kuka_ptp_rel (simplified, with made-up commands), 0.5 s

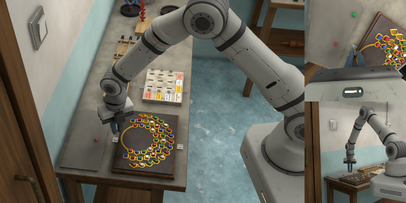R joints 25 46 100 0 35 47, 561 -239 60, 0 0 -100, -96 -30 0, 11. Torso joints 562. Base. Camera 597 565 995, -14 -70 -70, -99 16 3

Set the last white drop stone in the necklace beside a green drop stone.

PTP_REL {A1 10.13, A2 -4.02, A3 9.51, A4 0.32, A5 -5.14, A6 -50.21}
GRIP(0.0)
